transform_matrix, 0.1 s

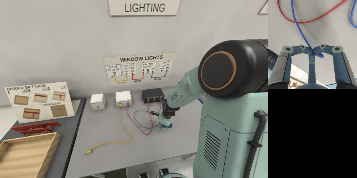R 314 -60 56, -2 -4 -100, 43 -90 3, 3, tips 0 -9 131, 10 5 132, -8 3 132. Base. Head -9 43. Camera 55 196 705, 72 -12 -68, -16 -99 0
matrix: 0.902 0.431 -0.023 0.314 0.429 -0.902 -0.045 -0.060 -0.040 0.030 -0.999 0.056; gripper: 0.003; thumb: 0.000 -0.009 0.131; index: 0.010 0.005 0.132; middle: -0.008 0.003 0.132
base: 0.000 0.000 0.000
head: -0.163 0.749

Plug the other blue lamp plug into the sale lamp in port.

matrix: 0.804 0.595 -0.016 0.333 0.592 -0.802 -0.074 -0.113 -0.057 0.050 -0.997 0.057; gripper: 0.000; thumb: 0.000 -0.008 0.130; index: 0.006 0.004 0.129; middle: -0.005 0.003 0.130
head: -0.164 0.748
